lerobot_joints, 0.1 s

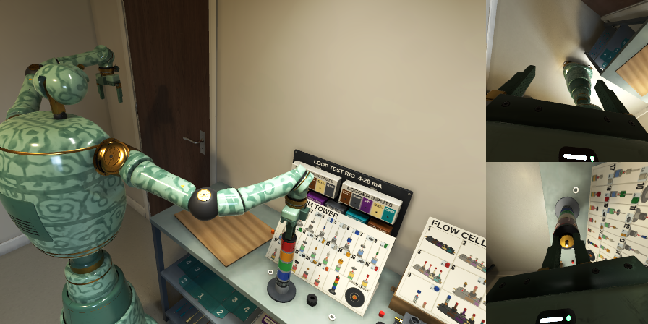R joints -36 76 59 59 115 -125 96, 211 -766 283, 0 0 -100, 100 -9 0, 23. L joints 130 37 -111 71 160 -126 76, 518 287 507, 0 0 -100, 0 -100 0, 110. Torso joints 420. Base. Camera -561 -900 943, 82 34 -46, 40 -91 4
{"right_j1.pos": -35.7, "right_j2.pos": 76.0, "right_j3.pos": 58.8, "right_j4.pos": 59.1, "right_j5.pos": 114.6, "right_j6.pos": -124.7, "right_j7.pos": 95.5, "right_grip.pos": 21, "left_j1.pos": 129.8, "left_j2.pos": 37.2, "left_j3.pos": -111.1, "left_j4.pos": 71.2, "left_j5.pos": 160.2, "left_j6.pos": -125.8, "left_j7.pos": 75.5, "left_grip.pos": 100, "t1.pos": 419.9, "forward.pos": 0.0, "left.pos": 0.0, "turn_left.pos": 0.0}

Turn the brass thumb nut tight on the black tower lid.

{"right_j1.pos": -35.7, "right_j2.pos": 76.0, "right_j3.pos": 58.8, "right_j4.pos": 59.0, "right_j5.pos": 114.6, "right_j6.pos": -124.6, "right_j7.pos": 94.9, "right_grip.pos": 36, "left_j1.pos": 129.8, "left_j2.pos": 37.2, "left_j3.pos": -111.1, "left_j4.pos": 71.1, "left_j5.pos": 160.2, "left_j6.pos": -125.8, "left_j7.pos": 75.5, "left_grip.pos": 100, "t1.pos": 419.9, "forward.pos": 0.0, "left.pos": 0.1, "turn_left.pos": 0.0}
